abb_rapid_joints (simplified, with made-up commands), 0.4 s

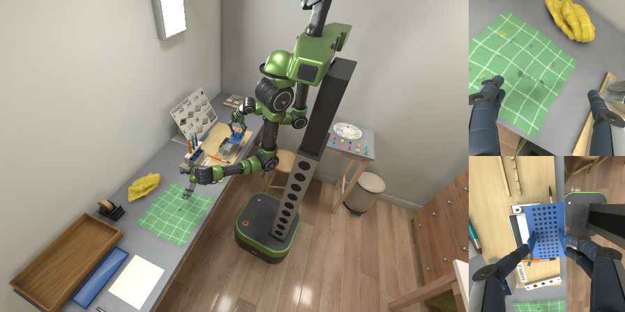R joints -35 -13 128 -19 -79 -153, 378 -55 985, -1 0 -100, -100 -9 1, 52, tips 0 -35 145, 12 35 146, -12 34 146. L joints 56 -10 112 55 -94 66, 400 461 951, 47 16 -87, 54 -83 13, 126, tips 0 75 145, 12 -74 147, -12 -74 147. Torso joints 735. Base. Camera -166 1011 1906, 33 -64 -69, -87 -50 4
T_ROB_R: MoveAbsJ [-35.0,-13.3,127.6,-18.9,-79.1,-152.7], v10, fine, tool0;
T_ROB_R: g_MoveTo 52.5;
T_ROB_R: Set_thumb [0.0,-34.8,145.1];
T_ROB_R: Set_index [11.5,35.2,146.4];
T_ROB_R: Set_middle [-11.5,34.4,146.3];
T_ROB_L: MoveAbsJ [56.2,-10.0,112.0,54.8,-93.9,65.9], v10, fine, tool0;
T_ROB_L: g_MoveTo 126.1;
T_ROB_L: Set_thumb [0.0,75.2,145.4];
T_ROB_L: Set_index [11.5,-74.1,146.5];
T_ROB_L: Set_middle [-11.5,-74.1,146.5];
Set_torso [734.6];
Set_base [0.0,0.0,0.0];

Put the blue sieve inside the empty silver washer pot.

T_ROB_R: MoveAbsJ [-33.7,-8.6,120.1,-18.4,-76.1,-152.9], v80, fine, tool0;
T_ROB_R: g_MoveTo 37.9;
T_ROB_R: Set_thumb [0.0,-23.6,143.0];
T_ROB_R: Set_index [11.5,25.0,145.0];
T_ROB_R: Set_middle [-11.5,25.4,145.1];
